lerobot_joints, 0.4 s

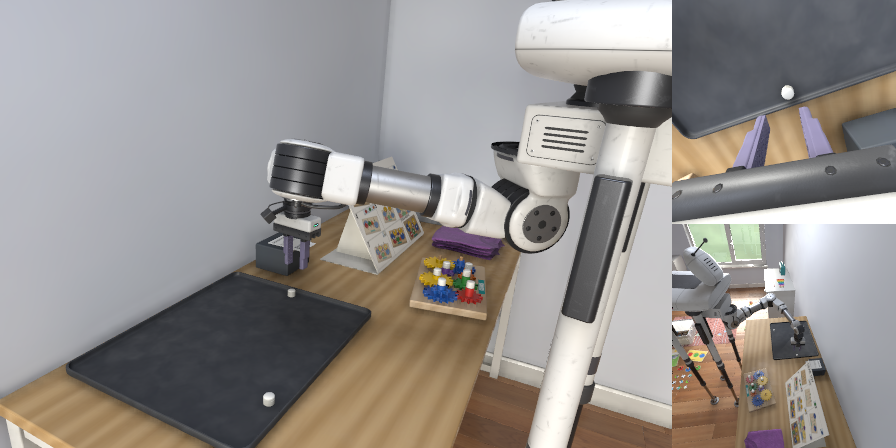R joints -45 100 102 100 82 77 34, 753 -34 99, -1 0 -100, 100 5 -1, 36. Torso joints 627. Base. Camera 59 761 553, 56 -77 -32, -80 -60 5
{"j1.pos": -44.8, "j2.pos": 99.8, "j3.pos": 102.1, "j4.pos": 100.1, "j5.pos": 82.1, "j6.pos": 76.8, "j7.pos": 33.9, "grip.pos": 33, "t1.pos": 626.7, "forward.pos": 0.0, "left.pos": 0.0, "turn_left.pos": 0.0}

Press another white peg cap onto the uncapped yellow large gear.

{"j1.pos": -44.3, "j2.pos": 96.8, "j3.pos": 105.5, "j4.pos": 98.1, "j5.pos": 85.5, "j6.pos": 74.1, "j7.pos": 35.0, "grip.pos": 33, "t1.pos": 626.8, "forward.pos": 0.0, "left.pos": 0.0, "turn_left.pos": 0.0}
